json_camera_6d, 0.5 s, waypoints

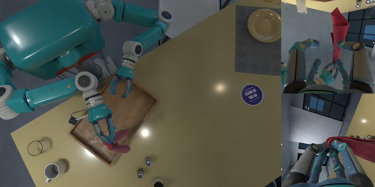R -107 160 639, 37 93 0, 40 -15 91, 0, tips 0 -6 124, 8 0 123, 0 8 127, -4 0 124. L -99 2 842, -29 96 2, 72 20 67, 55, tips 0 34 123, 34 0 123, 0 -34 123, -34 0 123. Camera 1106, -1 -15 -99
{"right": {"position": [-0.107, 0.160, 0.639], "rotation": [-0.842, 0.332, 0.425, 0.396, -0.154, 0.905], "gripper": 0.000, "thumb": [0.000, -0.006, 0.124], "index": [0.008, 0.000, 0.123], "middle": [0.000, 0.008, 0.127], "ring": [-0.004, 0.000, 0.124]}, "left": {"position": [-0.099, 0.002, 0.842], "rotation": [-0.633, -0.212, 0.745, 0.717, 0.204, 0.667], "gripper": 0.055, "thumb": [0.000, 0.034, 0.123], "index": [0.034, 0.000, 0.123], "middle": [0.000, -0.034, 0.123], "ring": [-0.034, 0.000, 0.123]}}

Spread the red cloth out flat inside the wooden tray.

{"right": {"position": [-0.107, 0.161, 0.639], "rotation": [-0.553, 0.117, 0.825, 0.731, -0.405, 0.548], "gripper": 0.000, "thumb": [0.000, 0.023, 0.100], "index": [-0.030, 0.000, 0.088], "middle": [0.000, -0.037, 0.083], "ring": [0.033, 0.000, 0.086]}, "left": {"position": [-0.100, 0.002, 0.842], "rotation": [-0.632, -0.222, 0.743, 0.718, 0.195, 0.668], "gripper": 0.055, "thumb": [0.000, 0.035, 0.123], "index": [0.035, 0.000, 0.123], "middle": [0.000, -0.035, 0.123], "ring": [-0.034, 0.000, 0.123]}}
